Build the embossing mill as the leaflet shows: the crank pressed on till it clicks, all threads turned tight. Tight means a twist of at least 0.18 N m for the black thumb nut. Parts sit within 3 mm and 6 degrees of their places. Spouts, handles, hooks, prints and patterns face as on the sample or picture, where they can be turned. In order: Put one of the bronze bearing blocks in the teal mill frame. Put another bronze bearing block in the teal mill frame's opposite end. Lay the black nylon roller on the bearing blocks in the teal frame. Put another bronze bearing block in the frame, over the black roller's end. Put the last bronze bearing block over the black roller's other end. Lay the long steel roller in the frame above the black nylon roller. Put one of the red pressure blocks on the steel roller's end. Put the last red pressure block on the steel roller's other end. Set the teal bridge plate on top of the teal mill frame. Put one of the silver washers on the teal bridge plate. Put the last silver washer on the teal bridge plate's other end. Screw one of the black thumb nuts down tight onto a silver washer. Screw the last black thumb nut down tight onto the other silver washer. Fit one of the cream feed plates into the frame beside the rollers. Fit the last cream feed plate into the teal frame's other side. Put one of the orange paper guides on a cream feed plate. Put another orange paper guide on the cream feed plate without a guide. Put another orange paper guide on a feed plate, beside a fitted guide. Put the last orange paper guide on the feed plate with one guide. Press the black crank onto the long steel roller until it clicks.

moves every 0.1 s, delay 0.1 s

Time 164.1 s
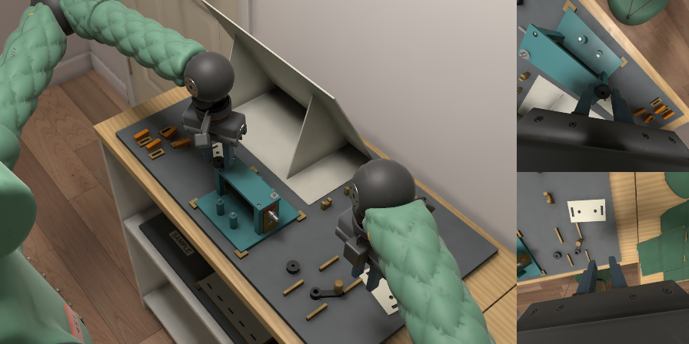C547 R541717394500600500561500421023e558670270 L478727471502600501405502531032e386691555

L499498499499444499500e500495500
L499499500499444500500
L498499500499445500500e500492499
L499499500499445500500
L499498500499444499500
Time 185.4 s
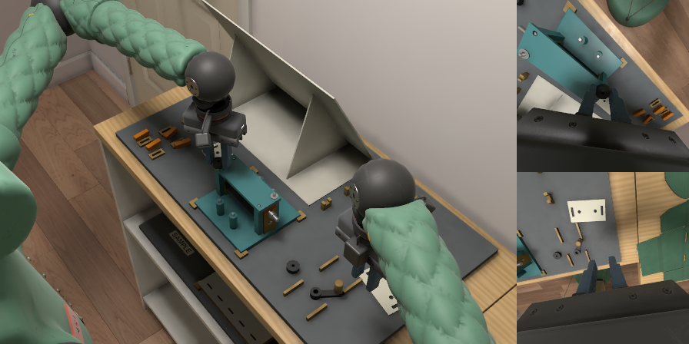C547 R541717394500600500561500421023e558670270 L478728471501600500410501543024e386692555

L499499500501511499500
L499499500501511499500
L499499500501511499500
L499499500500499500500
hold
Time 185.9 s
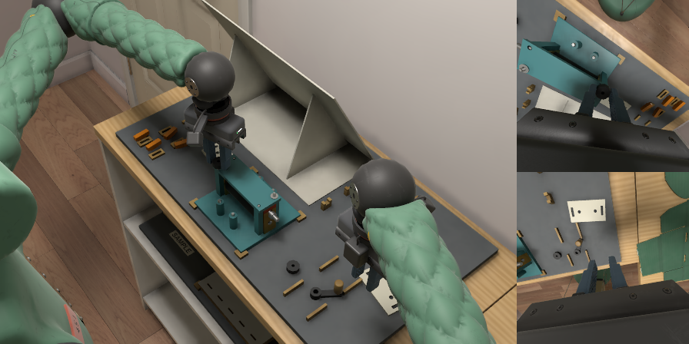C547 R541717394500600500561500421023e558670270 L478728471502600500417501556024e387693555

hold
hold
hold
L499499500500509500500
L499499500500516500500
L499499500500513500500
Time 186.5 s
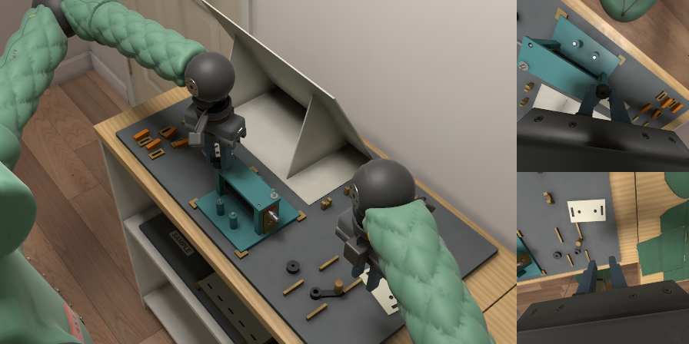C547 R541717394500600500561500421023e558670270 L478728471502600500418501558024e387693555

L499499500500506500500
hold
hold
L499499500501524500500e503504500
L499499500501543500500
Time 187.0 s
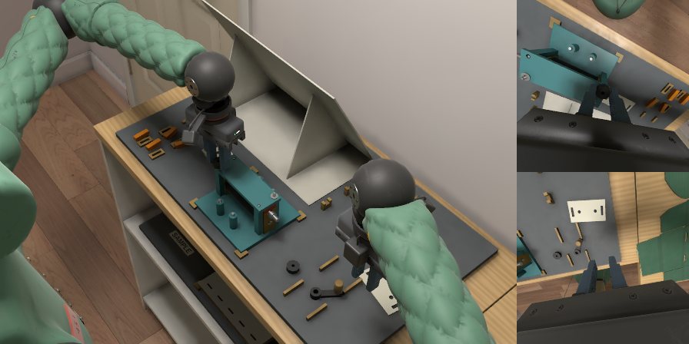C547 R541717394500600500561500421023e558670270 L478728471502600500423501564024e387694555

L499499500501535500500
hold
L499499500501504500500
hold
hold
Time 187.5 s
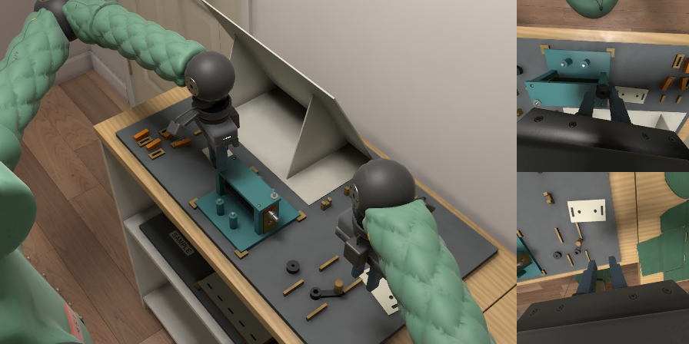C547 R541717394500600500561500421023e558670270 L478728471502600499455501589024e387695556

L499499500501501500510
hold
hold
hold
hold
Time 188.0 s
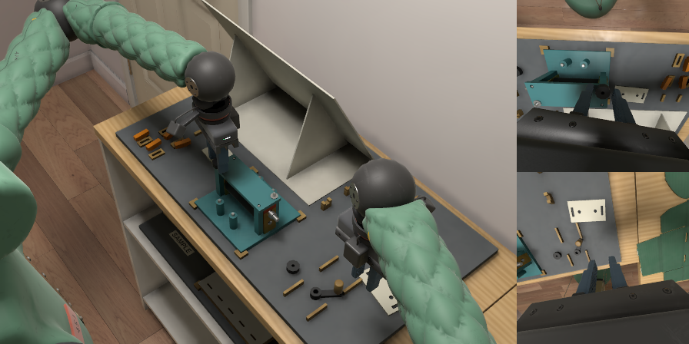C547 R541717394500600500561500421023e558670270 L478728471502600500456501590034e387695555

hold
R493504506500497500500 L496490503500494500500
R487511513500493500516 L493481508499486500500e489489501
R479519522500489500500 L488481515499474500500
R474524529500486500500 L485486521500463500500
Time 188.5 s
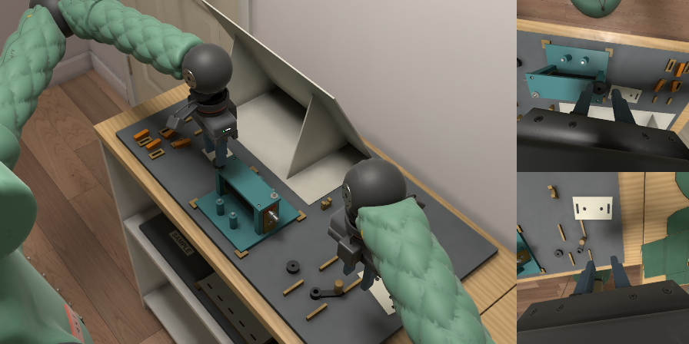C547 R538720398500600500566500425038e560670273 L477723473502600500444501583034e385693556

R470528533500484500500e515502547 L482491523500458500500
R469529534500483500500 L482493524499457500500
R468530534500483500500 L482495524499457500500
R470529533501484500500 L482495523500457500500e469498500
R475526528501486500500 L482496522500457501500e470496499
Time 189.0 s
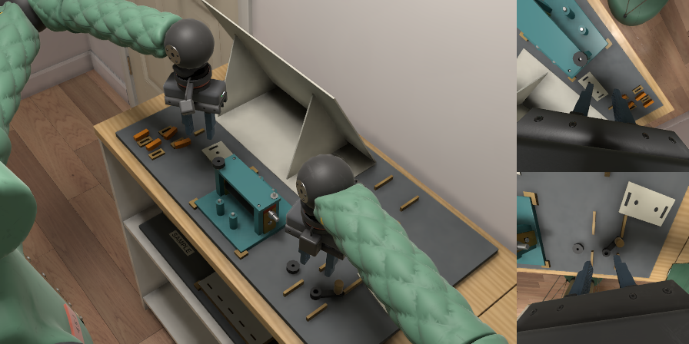C547 R522736415500600499585500447039e567671295 L468720486502600500403502523034e369691557

R479523522501488500500 L482495522500457501500e470498499
R486518514500491500500 L483495522500457500500e472501498
R492513507500495500500 L484495522500458500500e474500497
R496507502 L484495522500458500500
R499501500 L483495522500457501500
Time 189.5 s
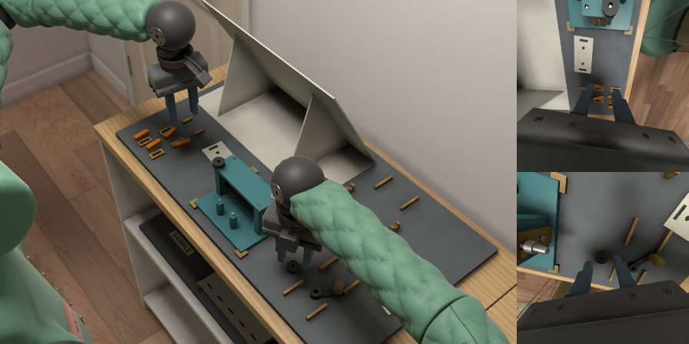C547 R514746424500600499592499462039e570675312 L459718498501600500415501447034e351689555

R500499499 L483495522500457500500
L483495523500457500500
L483495522500458500500
L483495522500458501500e478501495
L483495522500457501500e479499494
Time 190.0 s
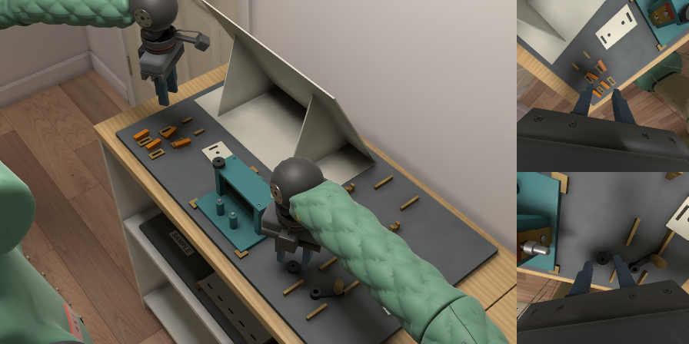C547 R514746424500600500592500462039e570675313 L449716512501600500485500401034e333691552

L483495522500458500500
L483496523500457500500
L484498522500460500500
L486501518500468501500
L490504512500478501500
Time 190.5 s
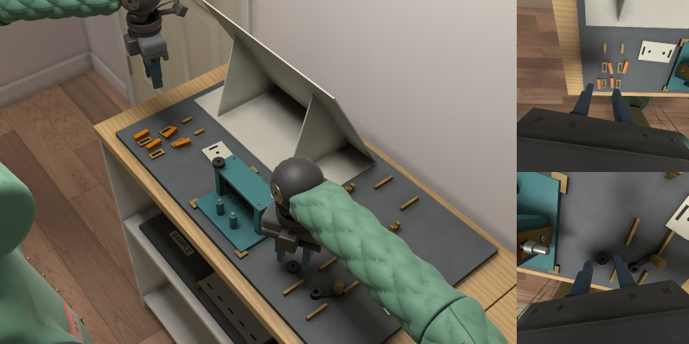C547 R514746424500600500592500462039e570676312 L442715523501600500549499413034e323692549

L495503505500489500500
hold
hold
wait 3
L500498497
hold
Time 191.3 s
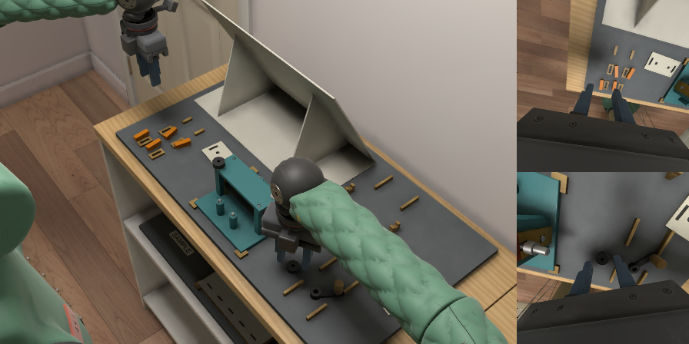C547 R514746424500600500592500462039e570676312 L440717525500600499561499421034e320693548

hold
hold
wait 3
R500503499
R500508500
R500510500e502506505
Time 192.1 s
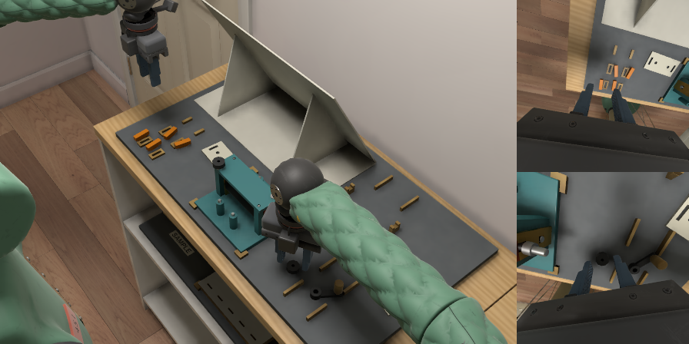C547 R514748424500600500592500462039e570677313 L440717525500600499561499421034e320693548

R500510499e502505504
R499507499e502504503
hold
R499500499
R500499499501500500461
